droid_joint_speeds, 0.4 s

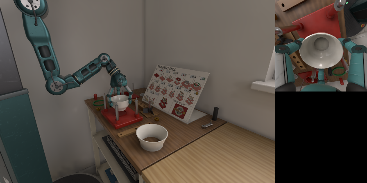R joints 35 -1 121 -28 -87 -143, 319 -234 107, 1 -4 -100, -19 98 -4, 98, tips 0 -58 153, 50 29 152, -49 28 153. Torso joints 722. Base. Camera -310 -681 420, 84 44 -32, 46 -89 -1

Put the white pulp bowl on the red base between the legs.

[0.00, -0.01, -0.02, 0.00, 0.03, 0.01, 0.44, 0.000, 0.000, 0.000, 0.003, -0.002, 0.000, -0.003, 0.000, 0.000, 0.000, 0.000, 0.000, 0.000]
